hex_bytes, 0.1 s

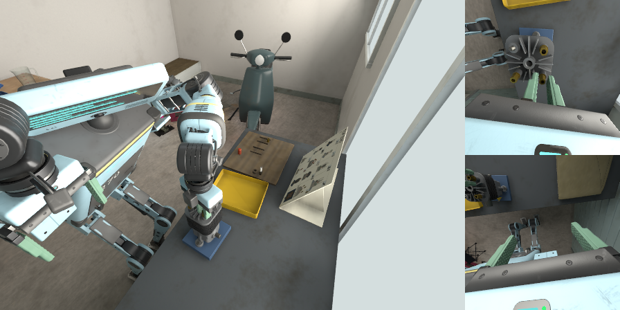R -291 358 204, 0 100 0, -33 0 -95, 110. L -79 525 337, 0 100 0, 74 0 -67, 18. Base. Camera 1484, 0 67 74, 100 0 0

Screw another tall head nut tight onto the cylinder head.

8008008008008008000007FD7FF7F7800800800D56800800800
